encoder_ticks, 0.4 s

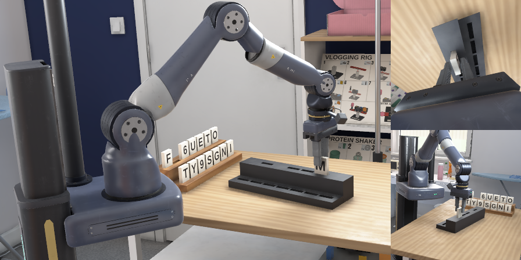R joints -2 56 65 0 60 64, 618 19 907, 0 0 -100, -88 -47 0, 26. Torso joints 544. Base. Camera -296 -1511 1472, 32 91 -25, 93 -35 -7
2027,2683,2786,2049,2726,2776,26,544,0,0,2048

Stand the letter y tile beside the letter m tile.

2009,2622,2815,2049,2757,2739,26,544,0,0,2048
